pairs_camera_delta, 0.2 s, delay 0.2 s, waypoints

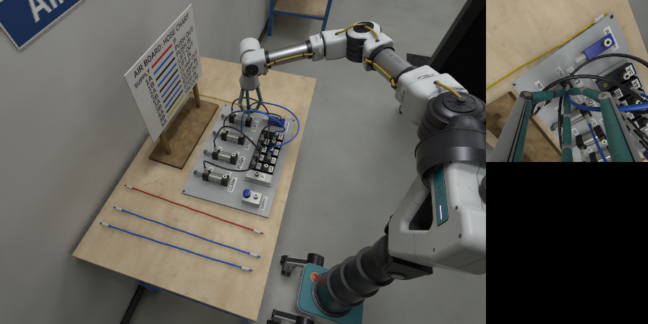R 26 -228 1226, 0 56 83, 17 82 -55, 4, tips 0 -8 199, 8 4 200, -7 4 200. Base. Camera 1841, -1 -56 -83

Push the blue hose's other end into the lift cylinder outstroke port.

position x=+1 y=+2 z=+6 rotation rx=-0.3 ry=+0.2 rz=+0.3 grip=-4 thumb thumb_x=+0 thumb_y=+7 thumb_z=-2 index index_x=-11 index_y=-6 index_z=-5 middle middle_x=+10 middle_y=-7 middle_z=-4 | base forward=+0 left=+0 turn_left=+0.0
